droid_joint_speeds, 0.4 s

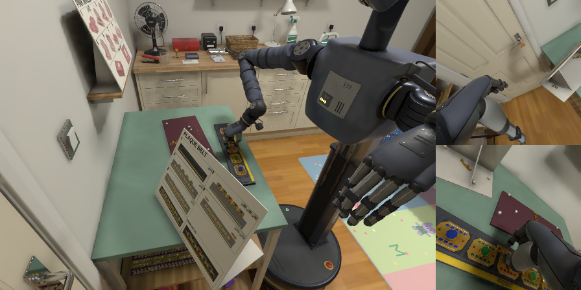R joints 44 70 -95 138 3 -75 102, 346 -260 53, 0 0 -100, 97 -24 0, 2, tips 15 36 124, 16 59 125, 6 45 62, -10 42 56, -22 41 51. L joints 84 86 -46 129 88 -93 42, 401 345 426, 0 0 -100, -100 0 0, 96, tips 15 12 123, 21 -106 124, 4 -106 125, -13 -107 122, -28 -104 102. Torso joints 774. Base. Camera 729 474 718, -31 -72 -62, -93 37 3

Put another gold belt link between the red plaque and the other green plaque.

[-0.09, -0.03, -0.04, 0.00, -0.12, -0.04, 0.09, 1.00, 0.000, 0.000, 0.000, 0.000, 0.000, 0.000, 0.000, 0.000, 0.000, 0.000, 0.000, 0.000, 0.000, 0.000, 0.000, 0.00, 0.00, 0.00, 0.00, 0.00, 0.00, 0.00, 0.00, 0.000, 0.000, 0.000, 0.000, 0.000, 0.000, 0.000, 0.000, 0.000, 0.000, 0.000, 0.000, 0.000, 0.000, 0.000, 0.000, 0.000, 0.000, 0.000]
